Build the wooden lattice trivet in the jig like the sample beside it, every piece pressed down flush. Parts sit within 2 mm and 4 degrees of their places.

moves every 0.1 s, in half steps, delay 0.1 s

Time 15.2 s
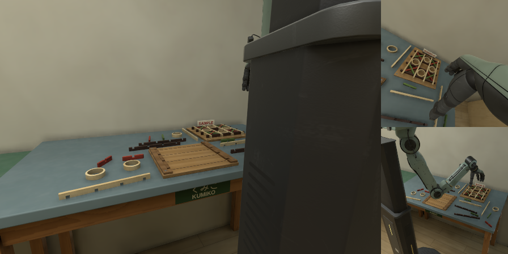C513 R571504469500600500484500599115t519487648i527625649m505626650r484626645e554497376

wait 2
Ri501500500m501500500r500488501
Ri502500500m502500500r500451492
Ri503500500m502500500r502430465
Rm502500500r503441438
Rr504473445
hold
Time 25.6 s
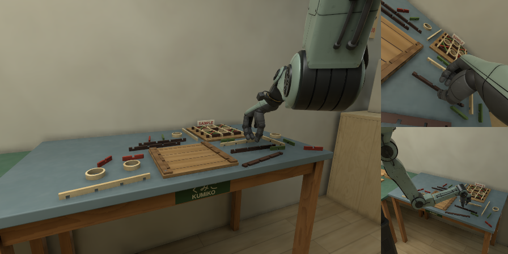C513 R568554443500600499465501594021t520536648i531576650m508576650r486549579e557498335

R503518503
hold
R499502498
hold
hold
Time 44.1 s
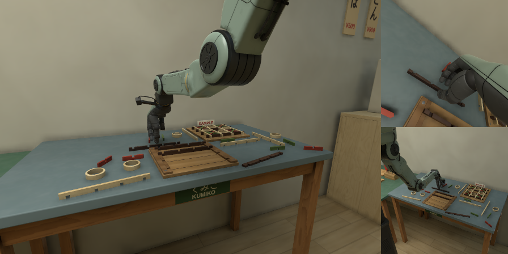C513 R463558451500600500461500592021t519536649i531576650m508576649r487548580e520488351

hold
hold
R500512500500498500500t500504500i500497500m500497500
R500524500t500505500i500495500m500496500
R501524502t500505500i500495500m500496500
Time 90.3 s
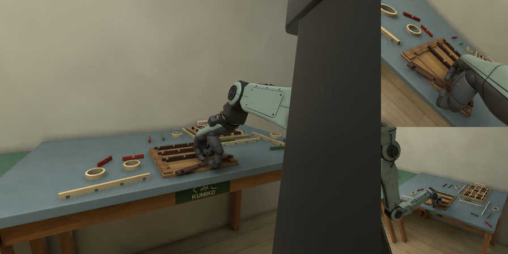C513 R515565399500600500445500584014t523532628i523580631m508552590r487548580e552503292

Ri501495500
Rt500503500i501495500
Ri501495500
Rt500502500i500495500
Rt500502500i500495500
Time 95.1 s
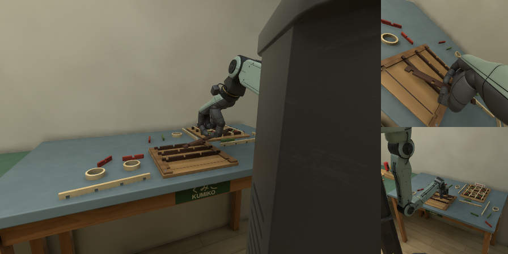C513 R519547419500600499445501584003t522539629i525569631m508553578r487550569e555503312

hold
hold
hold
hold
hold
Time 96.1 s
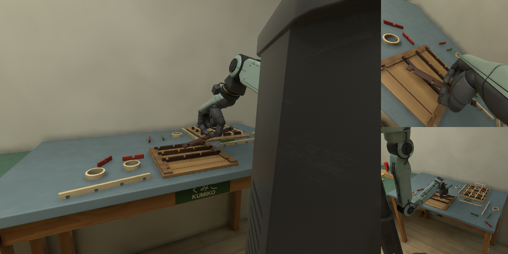C513 R519547418500600500443500582003t522538629i524568630m508553578r487550569e555503312

R513504520494456502500
R516506523494446502500
R516506526494444502500
R517506527494444502500
R517506527493442501500
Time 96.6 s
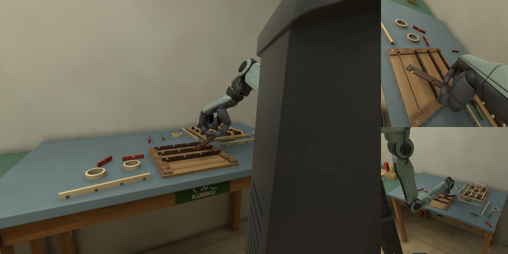C513 R523548423499600496414502551003t522538629i524568630m508553578r487550569e553503330

R516504526494442499500
R516504526494444499500
R514508524493444498500
R513516523493446498500
R512524521495452497500
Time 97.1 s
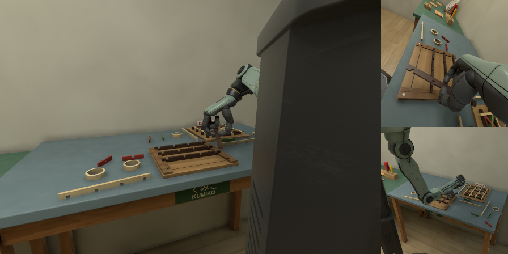C513 R527550430503600491400503498003t522538629i524568630m508553578r487550569e554498356

R510530515497464497500i500497499
R506534511499476498500
R504530505499488498500
R501520502
R500510500
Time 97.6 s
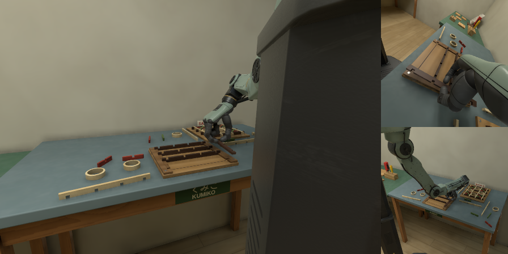C513 R530558434508599489405504468003t522539629i524568631m508553578r487550569e553492370

hold
hold
R498506501499492496500
R498512501497486493500
R498512501496490495500
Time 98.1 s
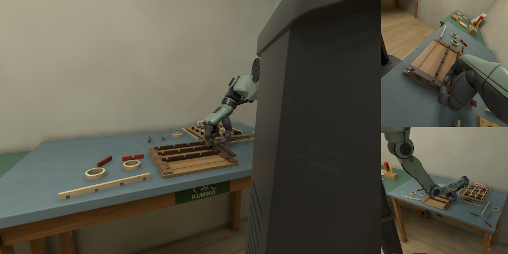C513 R530560434510599489406505466003t522539629i524568631m508553578r487550569e552491371

R500514500
R500510500
R500506500
R500504500
hold
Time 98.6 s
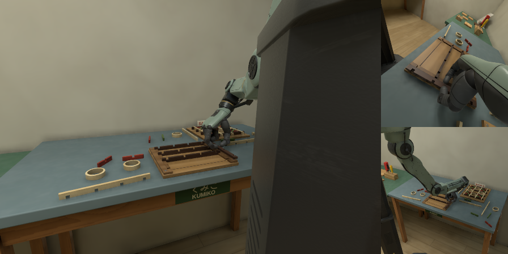C513 R530563434512598488408507461003t522539629i524569631m508553578r487550569e552490373

hold
hold
hold
Rt500501500i500499500
Rt500499500i500501500
hold
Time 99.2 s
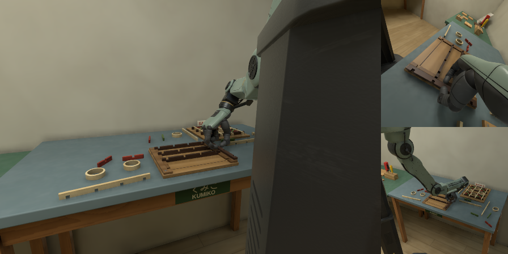C513 R530564434512599488408507462003t522539629i524569631m508553578r487550569e552490373

Rt500498500i500502500
Rt500497500i499506500m500499505r500499504
Rt500494500i499509500m500500507r500499506
Rt500496500m500500507r500499507
Rt500499500m500500506r500499506
Rm500500505r500499504
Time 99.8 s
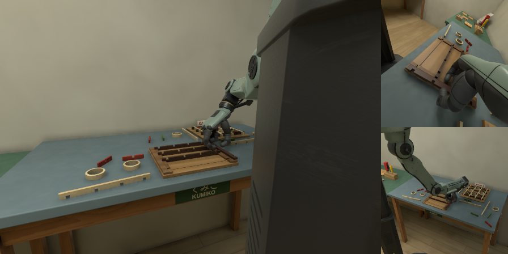C513 R530564434512599488408507462013t522533629i523577631m508553585r487549575e552490373

R500498500
R500488500r500500501
R500476500
R500466500
R500462500
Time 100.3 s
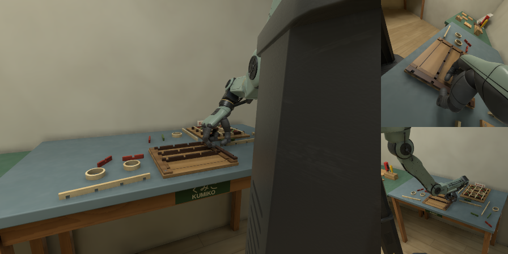C513 R529561434512599488408507462012t522534629i523579631m508553589r487548579e552490373

R500464500
R500468500
R499482498
R500494497
hold
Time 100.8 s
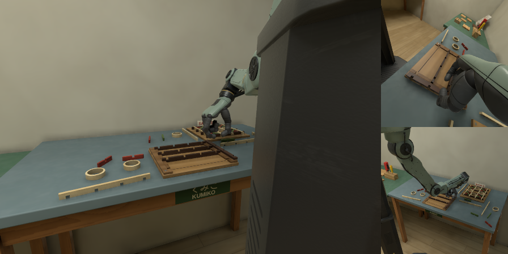C513 R529552434512599488408507462012t522534629i523579631m508553589r487548579e552491372

hold
hold
Rt500497504i499504506m499500505
Rt500485515i500519517m498505526
Rt500470519i501534518m498531550
Rt501463514i507535511m501560552
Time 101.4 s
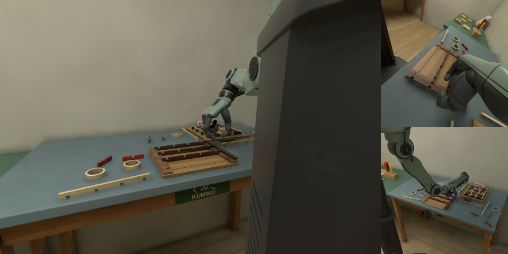C513 R529552434512599488408507462021t522529635i522586640m507552598r487548579e552491372

Rt499470504i504523501m502564531
Rt497484499i506508499m501541509
Rt497492498i503505499m501519500
hold
hold
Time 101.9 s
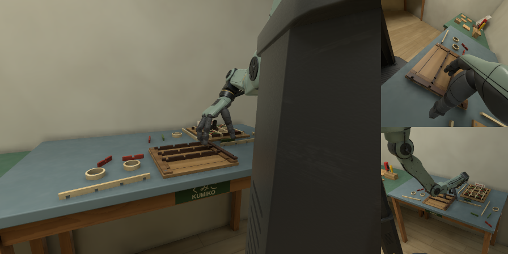C513 R529552434512599488408507462115t520489648i530623650m508622650r487548579e552491372

Rt500502501i500496501m500498500
Rt500505501i500492501m500494500
Rt500509501i500490500m500491500
Rt500511501i500491500m500490500
Rt500509500i500491499m500489500
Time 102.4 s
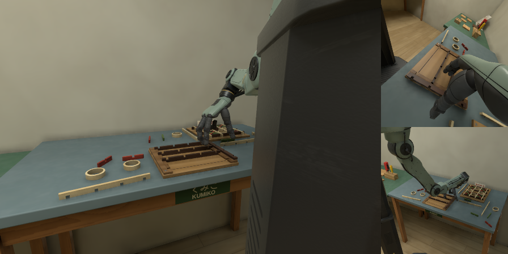C513 R529552434512599488408507462107t519491648i530616650m508619650r487548579e552491372

Rt500506500i500490500m500489500
Rt500504498i500489500m500489500
Rt500503498i500489500m500489500
Rt500506500i500495500m500495500
Rt500508500i500496500m500495500
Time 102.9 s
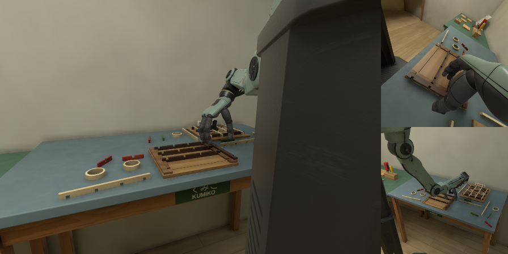C513 R529552434512599488408507462079t520503649i530600650m508602650r487548579e552491372

Rt500510500m500496500
Rt500501500m500499500
Rt500504500i500496500m500496500r500500498
Rt500502500i500499500m500499500r500500501
Rt500505500r500500501
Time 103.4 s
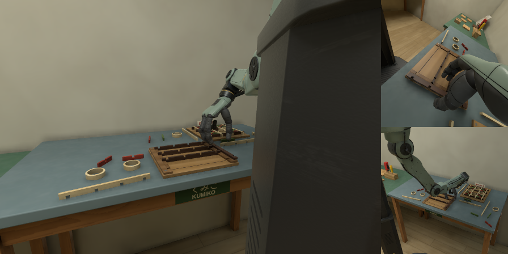C513 R529552434512599488408507462066t520511649i530596650m508597650r487548579e552491372

Rt500503500i501500500m500499500r500500501
Ri500501500m500501500
R500498500500500503500t500501500
R500498500501500507500m500501500
R503498500498502517500
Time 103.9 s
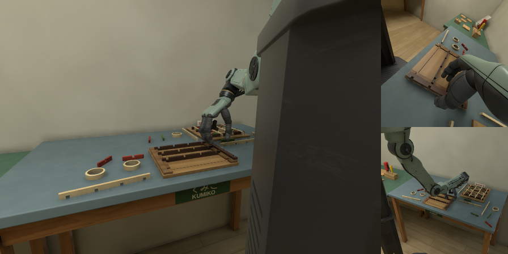C513 R529552434511599488408506462061t520516649i530595650m508596650r487548580e552491372

R503500497497502528500
R503500497497504538500
R506500498497504544500
R506502498495504545500
R503502497495504542500
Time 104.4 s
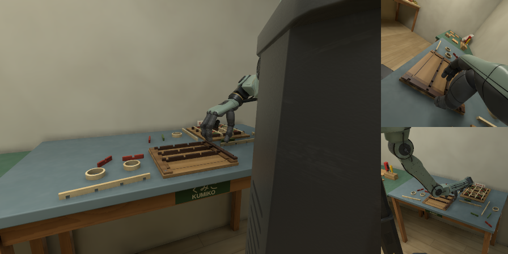C513 R529552433483597485409479464061t520516649i530596650m508596650r487548580e557490373

R502502496498502532500
R502500499501502520500
R502502499499502508500
R499502498500500503500
hold
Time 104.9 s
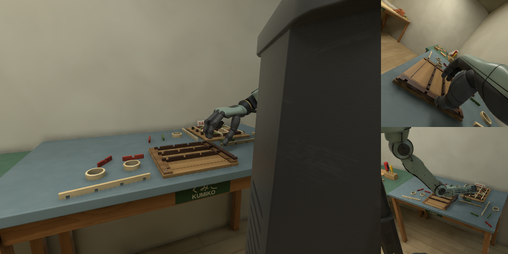C513 R528552433458589484417455467061t520516649i530596650m508596650r487548580e563487377

R500500500
hold
hold
R500516497
R499530496
R495522497499500498500
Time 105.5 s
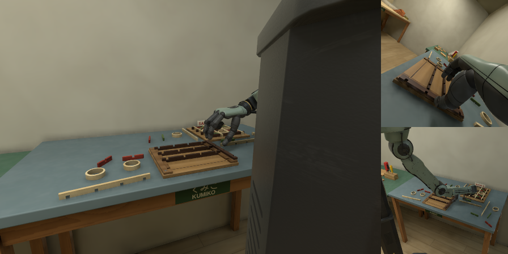C513 R528553432458589484417455467061t520516649i530596650m508596650r487548580e563487377

R492508499
R489502496
R488502494
R489500496
R492498496
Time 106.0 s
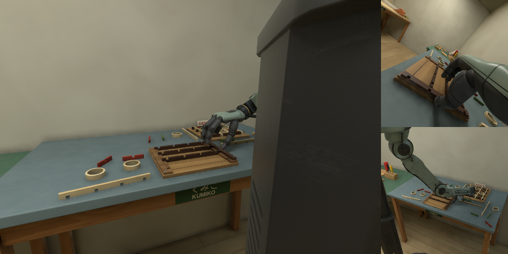C513 R526557431458589483417455467061t520516649i530596650m508596650r487548580e562487378

R496498498
R499496498t500502500
R499494498
R499496498t500503500
R499496498
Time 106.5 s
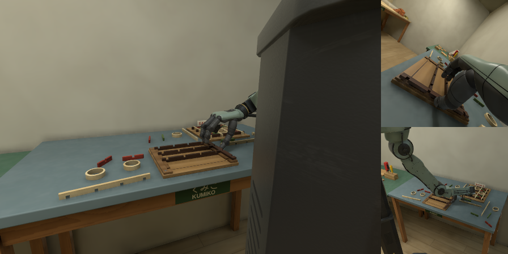C513 R525556431458589483417455467062t520515649i530596650m508596650r487548580e561488376

R499496498t500504500
R497494500
R497494500t500504500
R497496500t500505500
R497496500
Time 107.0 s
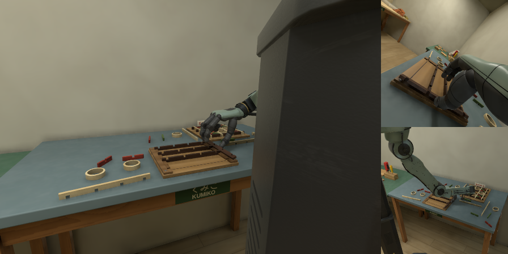C513 R525554431458589483417455467062t519515649i530596650m508596650r487548580e561488375

R496494498
R496494498
R493496498t500505499
R493498498
R494498499
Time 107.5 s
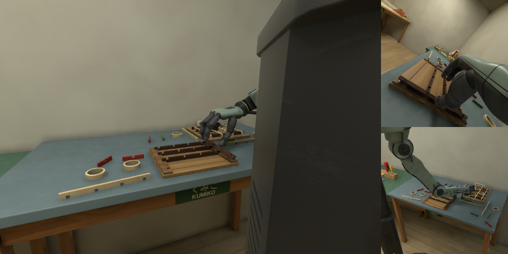C513 R524553430458589483417455467059t519518649i530596650m508596650r487548580e560489374

R496498498
R496498498t500499501
R496498498t500497501
R496496498t500496501
R495496497
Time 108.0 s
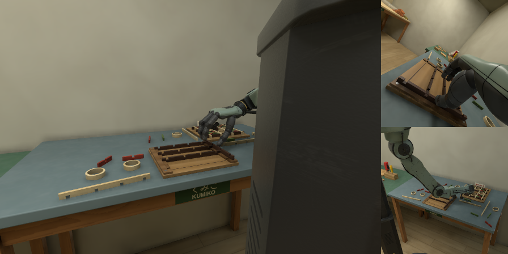C513 R523552430458589483417455467057t520519649i530596650m508596650r487548580e560489373

R496498498t500497500
R497496500t500499500
R497494500
R497492500
R500488500
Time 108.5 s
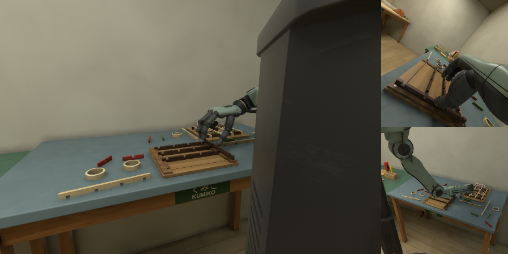C513 R522551430458589483417455467061t519516649i530596650m508596650r487548580e559490372

R503484500
hold
hold
R500500500
hold
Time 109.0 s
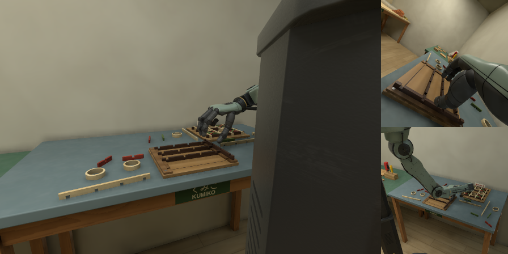C513 R522549430458589483417455467061t519516649i530596650m508596650r487548580e559490372

Rt500502500i500498500m500498500
R507500502500500497500t500505500i500495500m500495500
R511502504504500492500t500509500i500492500m500491500
R514504504506500485500t500511500i500490500m500490500
R514506504508500478500t500511500i500489500m500489500
R512508506511500473500t500511500i500489500m500489500
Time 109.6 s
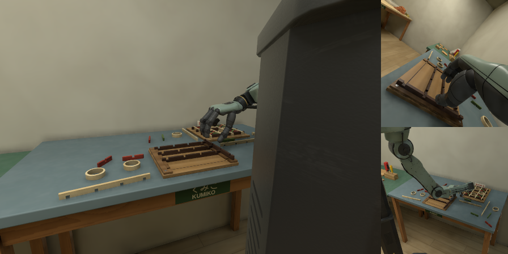C513 R525549431464592486415461466044t519524649i530588650m508587650r487548580e559491371

R511508504512500470500t500504500i500495500m500495500
R507510502510500471500t500504500i500496500m500496500
R503510500510500474500t500502499
R500508500508500478500t500506498i500496499m500496499r500500497
R499508498508500481500t500501500i500499500m500499500r500500501
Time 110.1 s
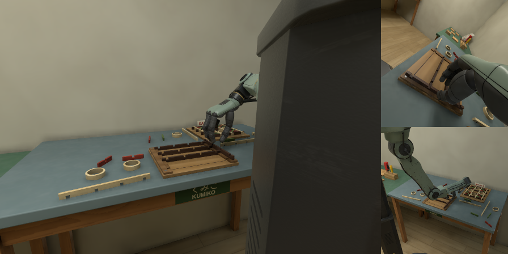C513 R528552432489599496408488463024t520534649i530577650m508577650r487548580e556494365

R497506500504500486500t500503499i500498499m500498499r499500500
R497504500504500492500t500498500i500501500m500501500r500500502
Rt500500501
Rt500499501
hold
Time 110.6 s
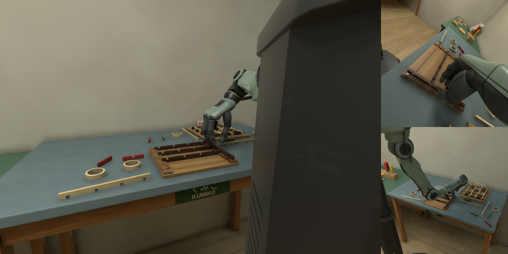C513 R528554432500600500407500463021t519536648i530576649m508576649r487548580e554495362

hold
R500514500t500503500m500499500
R500526500t500506500i500496500m500496500
R500526500
R500518500t500505500i500496500m500496500
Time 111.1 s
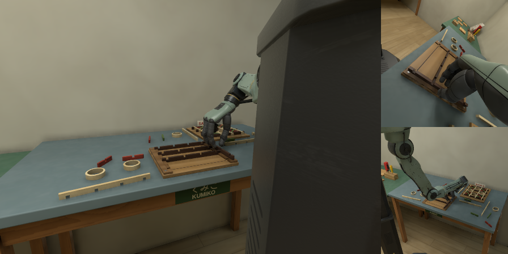C513 R528557432500600500407500463015t520540649i530574650m508574650r487548580e554495363

R502508499t500505500i500496500m500496500
Rt500505500i500496500m500496500
R500500500t500505500i500496500m500495500
Rt500499499i500496500m500498500
Rt500503499i500500499
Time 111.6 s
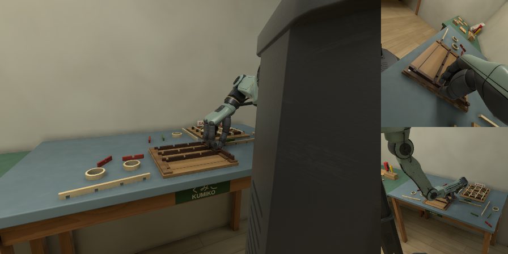C513 R528559432500600500407500463005t520544650i531569650m508569650r487548580e554495363

Rt500508497i500499499r500500498
Rm500499499r500500496
Rm500498499
R500498500t501506499r500500496
R500490500r500500497
